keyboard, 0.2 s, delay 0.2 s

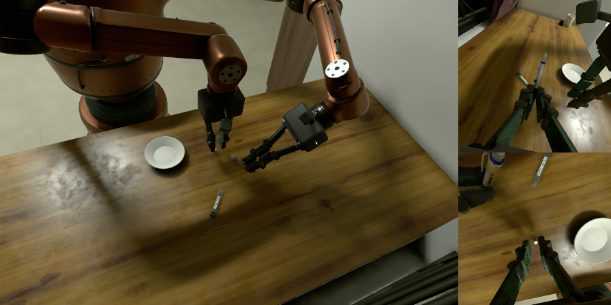R 22 638 478, 0 100 0, -92 0 -39, 18. L 108 600 393, -76 57 -32, -39 0 92, 8. Camera 1447, 7 82 57, 100 -9 0

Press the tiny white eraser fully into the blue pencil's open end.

R> d2 r33 s23 i3 l6 L> x8
